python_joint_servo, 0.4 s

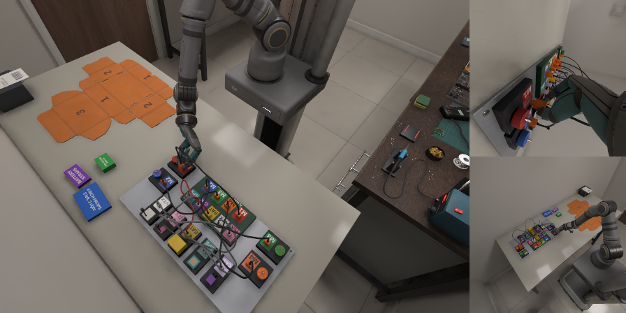R joints 29 43 20 119 -75 -42 -46, 526 60 56, 78 6 -62, -5 100 4, 5, tips 13 27 104, 13 50 105, 6 38 53. Torso joints 581. Base. Camera 748 437 696, -45 -36 -82, -67 74 5
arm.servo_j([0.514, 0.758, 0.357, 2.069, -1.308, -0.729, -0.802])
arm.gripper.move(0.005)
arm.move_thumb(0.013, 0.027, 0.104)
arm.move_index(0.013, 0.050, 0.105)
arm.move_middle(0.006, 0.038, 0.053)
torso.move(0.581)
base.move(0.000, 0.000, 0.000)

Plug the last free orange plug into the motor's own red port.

arm.servo_j([0.508, 0.773, 0.351, 2.056, -1.324, -0.725, -0.794])
arm.gripper.move(0.000)
arm.move_thumb(0.015, 0.046, 0.097)
arm.move_index(0.017, 0.031, 0.097)
arm.move_middle(0.006, 0.037, 0.053)
